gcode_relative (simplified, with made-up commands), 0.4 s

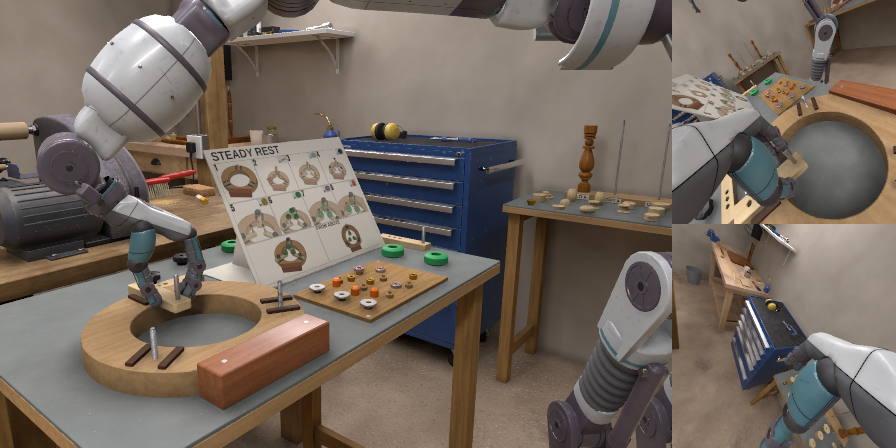R 599 53 573, 0 0 -100, 100 0 0, 119, tips 21 -14 152, 30 130 154, 6 130 155. L -71 889 61, -3 -6 -100, -55 83 -3, 27, tips 22 -30 153, 33 -81 154, 9 -75 154. Base. Camera -887 663 373, 97 -5 -24, -5 -100 0

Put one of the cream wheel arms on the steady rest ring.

T2 G91 G1 X0.9 Y0.2 Z-2.0 A0.0 B0.0 C0.0 S12.8
T2 M100 (thumb) -1.4 0.5 0.0
